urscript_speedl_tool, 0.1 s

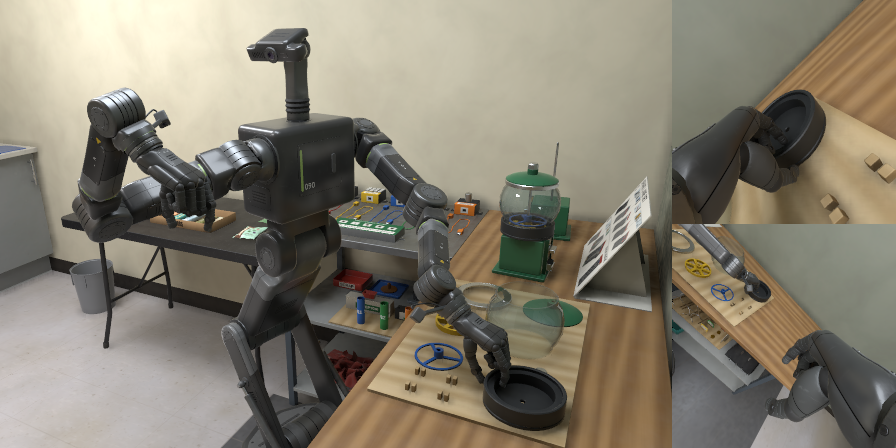R -268 315 911, 0 100 0, 96 0 -28, 36, tips 15 12 125, 15 81 126, 6 44 74, -10 41 66, -21 39 60. L 306 682 947, 20 96 -19, -71 28 65, 19, tips 15 -24 124, 16 -72 125, 7 -44 75, -10 -40 66, -21 -39 60. Base. Camera 718, -1 33 94, 100 2 0

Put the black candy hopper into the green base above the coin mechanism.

speedl(in_tool([0.000, 0.000, 0.000, 0.00, 0.00, 0.00]), a=5) # right
rq_move(160) # right
set_thumb([0.000, 0.000, 0.000]) # right
set_index([0.000, 0.000, 0.000]) # right
set_middle([0.000, 0.000, 0.000]) # right
set_ring([0.000, 0.000, 0.000]) # right
set_little([0.000, 0.000, 0.000]) # right
speedl(in_tool([0.000, 0.000, 0.000, 0.00, 0.00, 0.00]), a=5) # left
rq_move(219) # left
set_thumb([0.000, -0.011, 0.000]) # left
set_index([0.000, 0.000, 0.000]) # left
set_middle([0.000, 0.000, 0.000]) # left
set_ring([0.000, 0.000, 0.000]) # left
set_little([0.000, 0.000, 0.000]) # left
set_base([0.000, 0.000, 0.00])
